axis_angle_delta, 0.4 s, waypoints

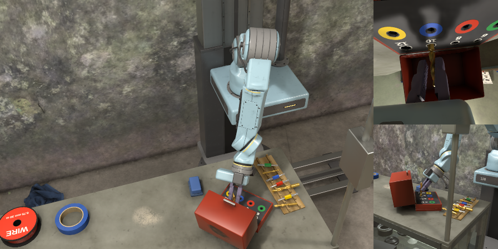R 539 -218 71, 52 -37 -77, 57 82 0, 13. Camera 1367 -521 1250, -71 14 -69, 25 96 -7

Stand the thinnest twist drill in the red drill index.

position: -2.7 3.1 3.6; rotation: -0.31 0.68 0.66 10.4
